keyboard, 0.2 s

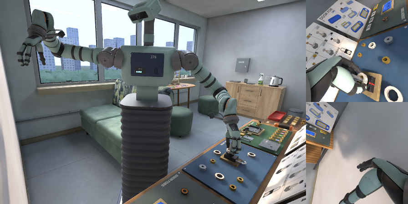R -471 22 645, 0 100 0, -3 0 -100, 81, tips 13 -10 103, 18 89 104, 3 90 105. L 359 365 623, 0 100 0, -8 0 100, 25, tips 12 -19 104, 20 -57 105, 5 -57 105. Base. Camera 421, 1 25 97, 100 -4 0

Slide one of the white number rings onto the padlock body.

L> d1 f7 x15
